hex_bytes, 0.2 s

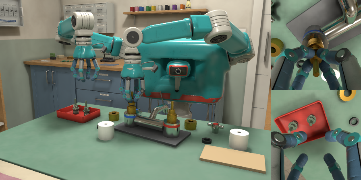R -195 171 953, 0 100 1, -12 1 -99, 41, tips 0 -27 123, 27 0 123, 0 27 123, -28 0 123. L -11 228 849, -2 100 -4, 93 0 -37, 11, tips 0 11 123, 11 0 122, 0 -14 122, -13 0 123. Base. Camera 338, 0 23 97, 100 0 0

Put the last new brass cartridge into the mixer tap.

800800800800800800ABB800800800800800800800800800800800800800803861800800800FFF800800800800800800800800800800800800800800800
